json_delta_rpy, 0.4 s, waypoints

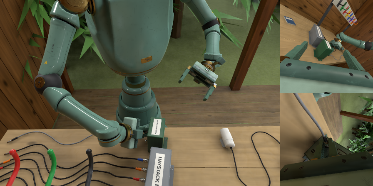R 386 -151 49, -15 73 -67, -57 48 66, 14. L 394 74 194, 45 -89 -12, -79 -45 41, 110. Base. Camera 792 -361 694, -66 32 -68, 48 88 -5

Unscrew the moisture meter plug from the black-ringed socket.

{"right": {"position": {"x": -3.6, "y": 0.8, "z": -2.1}, "rotation": {"roll": -27.7, "pitch": -29.4, "yaw": 8.4}, "grip": 0.00}, "left": {"position": {"x": 1.1, "y": 0.0, "z": -0.5}}, "base": {"forward": 0.1, "left": 0.1, "turn_left": 0.0}}
